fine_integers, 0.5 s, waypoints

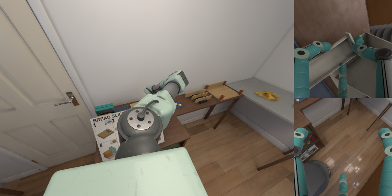R 434 -61 410, 48 56 -67, 54 -80 -28, 142, tips 0 -82 147, 71 41 147, -71 41 147. L 208 549 70, 18 -56 -81, 30 -75 59, 50, tips 0 30 146, 30 -18 145, -29 -18 146. Base. Head 80 40. Camera 40 86 709, 13 75 -65, 98 -17 0
43362,-6051,40958,-24331,-5845,-9017,14210,0,-8181,14668,7070,4080,14674,-7069,4080,14674,20766,54887,6973,24710,4602,1079,4977,0,2993,14640,3025,-1766,14543,-2874,-1760,14575,0,0,0,13950,7011

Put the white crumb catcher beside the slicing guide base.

43390,-6093,40943,-24316,-5838,-9034,14210,0,-8180,14669,7068,4079,14675,-7068,4079,14675,20747,55361,6874,24590,4603,1039,3525,0,1238,13991,65,-595,13170,52,-593,13278,-3,0,-1,13947,7011
